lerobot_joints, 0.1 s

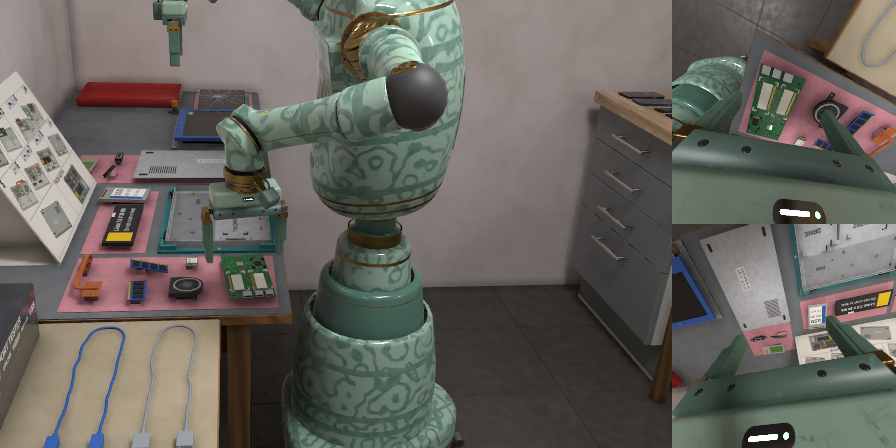R joints 124 37 -101 107 -103 108 -147, 446 -153 1106, 0 0 -100, 0 100 0, 110. L joints 61 94 -77 129 102 -82 -18, 310 400 889, 0 -5 -100, 98 20 -1, 110. Torso joints 318. Base. Camera 343 1557 1446, -15 -91 -40, -99 14 5
{"right_j1.pos": 123.9, "right_j2.pos": 37.4, "right_j3.pos": -101.2, "right_j4.pos": 106.9, "right_j5.pos": -103.4, "right_j6.pos": 108.0, "right_j7.pos": -147.3, "right_grip.pos": 100, "left_j1.pos": 61.5, "left_j2.pos": 93.5, "left_j3.pos": -76.8, "left_j4.pos": 129.2, "left_j5.pos": 102.3, "left_j6.pos": -81.8, "left_j7.pos": -17.8, "left_grip.pos": 100, "t1.pos": 318.2, "forward.pos": 0.0, "left.pos": 0.0, "turn_left.pos": 0.0}

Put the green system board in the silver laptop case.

{"right_j1.pos": 123.3, "right_j2.pos": 37.4, "right_j3.pos": -100.9, "right_j4.pos": 106.9, "right_j5.pos": -103.9, "right_j6.pos": 108.2, "right_j7.pos": -147.2, "right_grip.pos": 100, "left_j1.pos": 53.0, "left_j2.pos": 95.8, "left_j3.pos": -70.3, "left_j4.pos": 129.5, "left_j5.pos": 100.4, "left_j6.pos": -80.5, "left_j7.pos": -24.5, "left_grip.pos": 100, "t1.pos": 320.1, "forward.pos": -0.1, "left.pos": 0.0, "turn_left.pos": 0.0}
